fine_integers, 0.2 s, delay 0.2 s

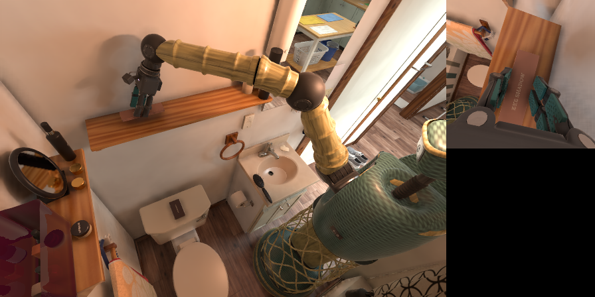R 801 -687 1169, 40 -1 -92, 0 -100 1, 45. Camera 854 -24 1720, -36 -51 -78, -88 46 10
80085,-68743,116916,30697,-27,6353,4534

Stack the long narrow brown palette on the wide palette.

80114,-66799,117247,30723,-27,6360,3546
